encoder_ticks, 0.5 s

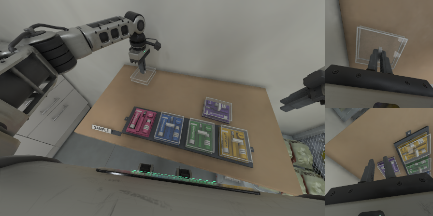R joints 125 87 -122 114 -81 84 141, 366 -376 138, 7 16 -98, -91 42 0, 24. L joints 81 21 -84 56 82 -88 -70, 582 168 61, 0 0 -100, -97 25 0, 8. Torso joints 391. Base. Head 7 56. Camera 110 8 430, 55 7 -83, 12 -99 0
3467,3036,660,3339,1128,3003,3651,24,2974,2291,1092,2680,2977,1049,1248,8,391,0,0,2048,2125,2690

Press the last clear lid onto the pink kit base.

3465,3036,659,3340,1127,3001,3651,24,2965,2470,1096,3159,2988,1004,1579,6,392,0,0,2048,2125,2690
